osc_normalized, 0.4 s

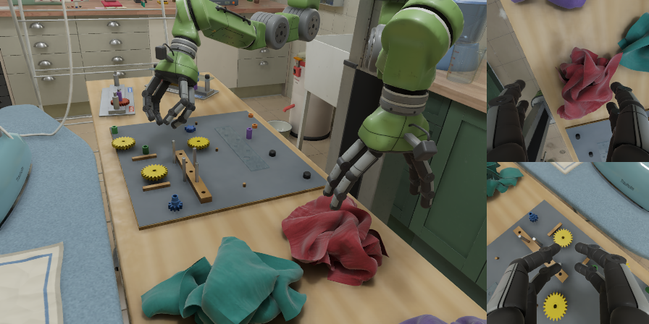R 627 126 121, 42 40 -82, 70 -71 1, 22, tips 18 -19 147, 18 19 147, -18 19 147, -18 -19 147. L 377 537 123, 0 0 -100, 95 -32 0, 126, tips 18 74 147, 18 -74 147, -18 -74 147, -18 74 147. Base. Camera 787 893 454, -37 -79 -49, -91 40 4

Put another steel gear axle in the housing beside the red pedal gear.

[-0.016, 0.090, -0.077, 0.001, 0.001, 0.051, 0.66, 0.000, 0.000, 0.000, 0.000, 0.000, 0.000, 0.000, 0.000, 0.000, 0.000, 0.000, 0.000, 0.000, 0.000, 0.000, 0.000, 0.000, 0.000, -1.00, 0.000, 0.000, 0.000, 0.000, 0.000, 0.000, 0.000, 0.000, 0.000, 0.000, 0.000, 0.000, 0.000, 0.000, 0.000]
